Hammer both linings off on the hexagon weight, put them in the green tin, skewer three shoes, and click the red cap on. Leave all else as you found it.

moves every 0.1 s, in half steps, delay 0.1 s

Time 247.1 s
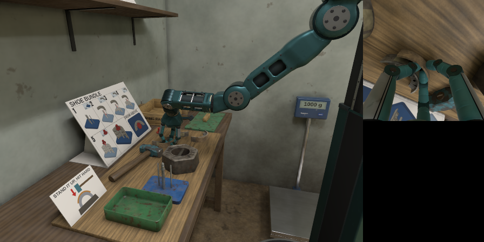C521 R484617498487599507477504403010t500487653i512507653m488507653e548552453

Ri490494494m508495495
Rm507496496
R499498498
R499482498
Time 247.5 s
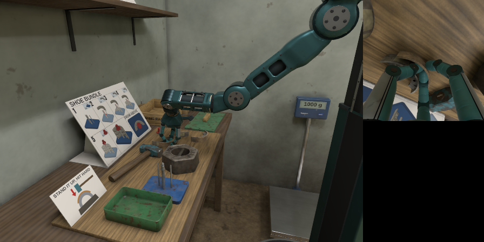C521 R484617498487599507477504403003t500492651i511506652m492504650e548552453

R500464500
R500456500
R502460499
R500474500
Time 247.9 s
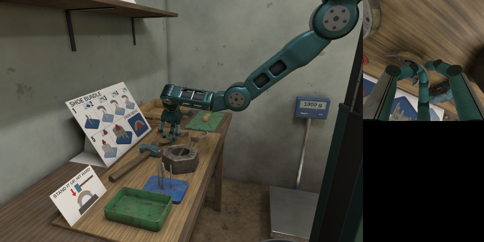C521 R484611497487599507477504403003t500492651i511506652m493504650e549553452

hold
hold
hold
R496488487504492503500
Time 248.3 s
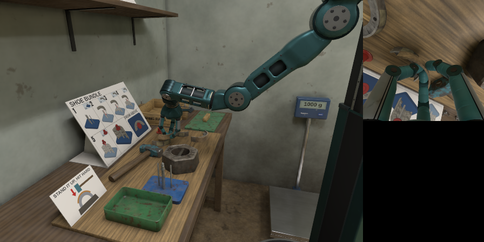C521 R484608497487599507478504403003t500492651i511506652m493504650e548553452

R491474467505484506500
R484464448507476510500
R479460433511470513500
R477460424511466514500
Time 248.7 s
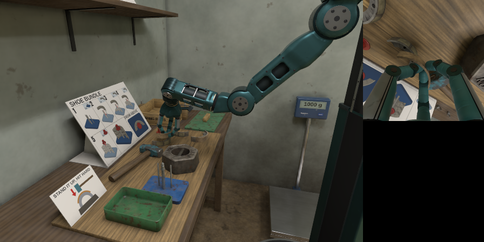C521 R481603491482598508488506401003t500492651i511506652m493504650e551557448

R475464421511464513500
R474468419511462513500
R475474416510464511500
R476480412509464509500
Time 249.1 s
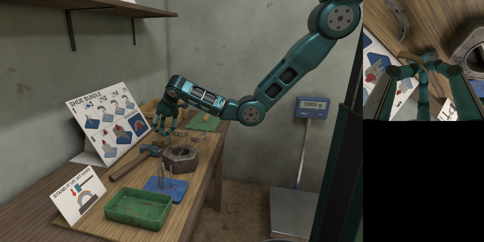C521 R476595475470595511513515402003t500492651i511506652m493504650e557563439

R476484409508462507500
R479488406508460503500
R481492405507460501500
R479494406508462498500
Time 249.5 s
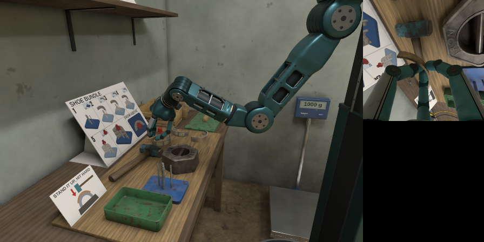C521 R471591455463593508539523411003t500492651i511506652m493504650e560566432

R479498406506462495500
R481500405505462493500
R483502408506462490500
R485506409506464486500
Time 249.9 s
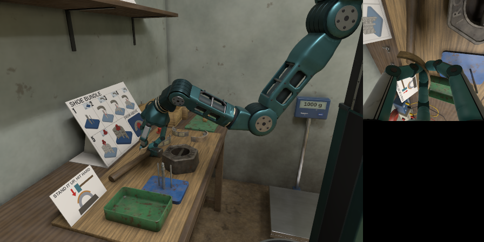C521 R466591434465594502563525426003t500492651i511506652m493504650e559565426

R487506409506464484500
R491510411506464484500
R492512413506466484500
R494514414505466482500
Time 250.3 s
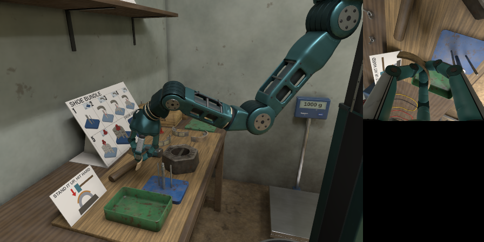C521 R464593415476597499583520447003t500492651i511506652m493504650e554560419

R499514414506466480500
R500516416506468480500
R500520422505470482500
R500532445503478488500
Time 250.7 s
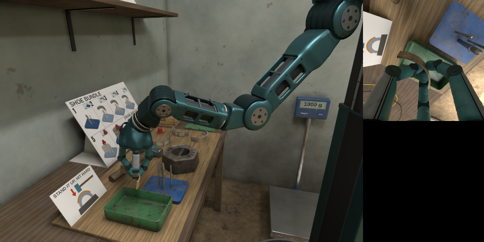C521 R463596397490600500595509470003t500492651i511506652m493504650e547553411

R501542471501488493500
R502530490
R500510500
hold
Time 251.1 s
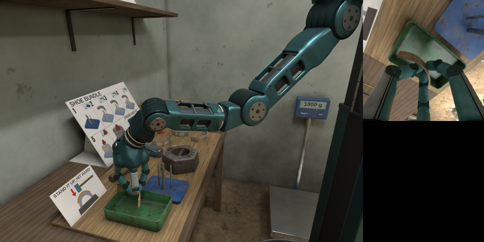C521 R464603388497600501598503481003t500492651i511506652m493504650e545549408

hold
R500516500502500499500
R498534501504498498500
R497542499503498496500
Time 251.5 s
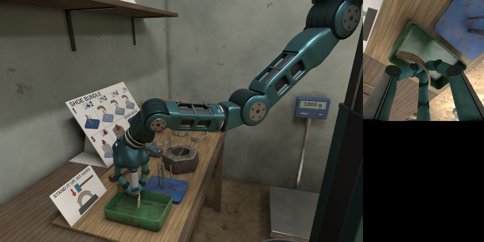C521 R464604389497600501598503481003t500492651i511506652m493504650e545549408

R497540499503500496500
R497538499
R498534501502500499500
R498524501
